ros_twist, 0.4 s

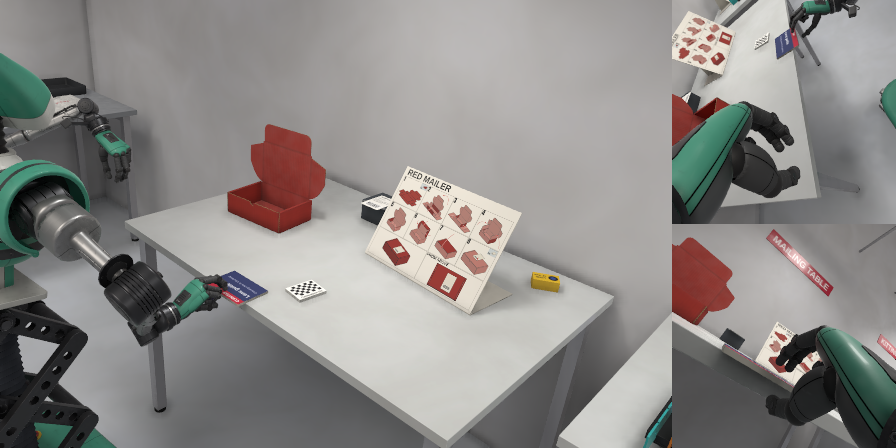R 425 -320 8, 88 -10 -46, 46 -6 89, 38, tips 15 20 124, 23 73 125, 6 73 125, -10 40 66, -22 39 60. L 483 221 179, -1 0 -100, -18 98 0, 26, tips 15 -26 124, 24 -67 125, 6 -67 126, -10 -40 66, -21 -39 60. Base. Camera -466 -1369 858, 73 55 -42, 62 -78 6

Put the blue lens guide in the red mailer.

right_twist: {linear: {x: 0.002, y: -0.001, z: -0.002}, angular: {x: -0.06, y: -0.36, z: 0.01}}
right_gripper: {position: 0.038}
right_thumb: {thumb_x: 0.000, thumb_y: 0.000, thumb_z: 0.000}
right_index: {index_x: 0.000, index_y: 0.000, index_z: 0.000}
right_middle: {middle_x: 0.000, middle_y: 0.000, middle_z: 0.000}
right_ring: {ring_x: 0.000, ring_y: 0.000, ring_z: 0.000}
right_little: {little_x: 0.000, little_y: 0.000, little_z: 0.000}
left_twist: {linear: {x: 0.000, y: 0.000, z: 0.000}, angular: {x: 0.00, y: 0.00, z: 0.00}}
left_gripper: {position: 0.026}
left_thumb: {thumb_x: 0.000, thumb_y: 0.000, thumb_z: 0.000}
left_index: {index_x: 0.000, index_y: 0.000, index_z: 0.000}
left_middle: {middle_x: 0.000, middle_y: 0.000, middle_z: 0.000}
left_ring: {ring_x: 0.000, ring_y: 0.000, ring_z: 0.000}
left_little: {little_x: 0.000, little_y: 0.000, little_z: 0.000}
cmd_vel: {linear: {x: 0.000, y: 0.000}, angular: {z: 0.000}}
